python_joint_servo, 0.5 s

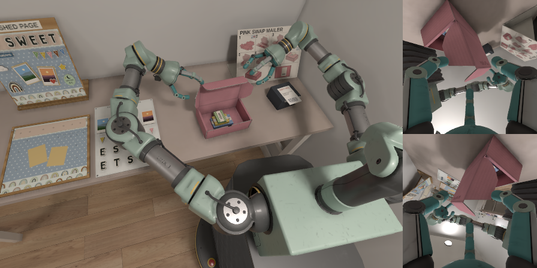R joints 94 19 -79 44 -80 110 -20, 606 -41 222, -23 76 -61, -96 -27 4, 90, tips 0 -53 147, 46 26 147, -46 26 147. L joints 95 48 -83 65 -74 106 -12, 566 233 221, -6 -79 -61, 100 -2 -7, 89, tips 0 53 147, 45 -26 147, -45 -26 147. Torso joints 264. Base. Camera -29 343 822, 51 -15 -85, -18 -98 7
right.servo_j([1.640, 0.334, -1.386, 0.769, -1.394, 1.924, -0.346])
right.gripper.move(0.090)
right.move_thumb(0.000, -0.053, 0.147)
right.move_index(0.046, 0.026, 0.147)
right.move_middle(-0.046, 0.026, 0.147)
left.servo_j([1.653, 0.838, -1.444, 1.129, -1.293, 1.843, -0.212])
left.gripper.move(0.089)
left.move_thumb(0.000, 0.053, 0.147)
left.move_index(0.045, -0.026, 0.147)
left.move_middle(-0.045, -0.026, 0.147)
torso.move(0.264)
base.move(0.000, 0.000, 0.000)

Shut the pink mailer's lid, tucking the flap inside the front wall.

right.servo_j([1.627, 0.262, -1.406, 0.715, -1.396, 1.938, -0.296])
right.move_index(0.046, 0.027, 0.147)
left.servo_j([1.639, 0.822, -1.475, 1.191, -1.232, 1.723, -0.056])
left.gripper.move(0.090)
left.move_index(0.046, -0.027, 0.147)
left.move_middle(-0.046, -0.027, 0.147)
torso.move(0.263)
